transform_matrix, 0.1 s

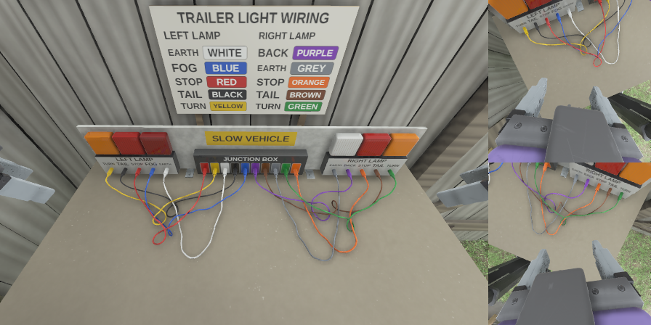R 378 -408 299, 32 20 -92, 53 -85 0, 80. L 376 405 305, 32 -20 -93, -54 -84 0, 80. Base. Head 0 46. Camera 130 1 625, 69 1 -72, 1 -100 0
right matrix: 0.782 0.532 0.325 0.378 0.492 -0.847 0.203 -0.408 0.383 0.002 -0.924 0.299; gripper: 0.080
left matrix: 0.778 -0.543 0.315 0.376 -0.505 -0.840 -0.201 0.405 0.374 -0.003 -0.927 0.305; gripper: 0.080
base: 0.000 0.000 0.000
head: 0.008 0.809

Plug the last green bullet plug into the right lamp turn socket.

right matrix: 0.779 0.545 0.311 0.374 0.504 -0.839 0.206 -0.406 0.373 -0.003 -0.928 0.303
left matrix: 0.778 -0.543 0.315 0.377 -0.504 -0.840 -0.201 0.405 0.374 -0.003 -0.927 0.305
